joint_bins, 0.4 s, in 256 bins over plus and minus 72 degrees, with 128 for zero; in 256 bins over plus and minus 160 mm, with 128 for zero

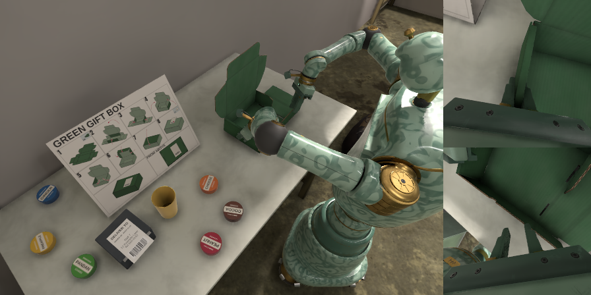R joints 92 59 -92 124 -113 79 4, 409 -176 1017, 9 34 -94, 61 -76 -21, 30. L joints 106 7 -129 90 -133 55 79, 566 24 941, 53 -8 -85, -15 -99 0, 10. Torso joints 364. Base. Camera 243 724 1835, 32 -53 -79, -86 -50 -1

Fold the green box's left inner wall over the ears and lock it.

123 135 131 130 128 122 149 0 128 131 127 127 129 128 128 0 128 128 128 128
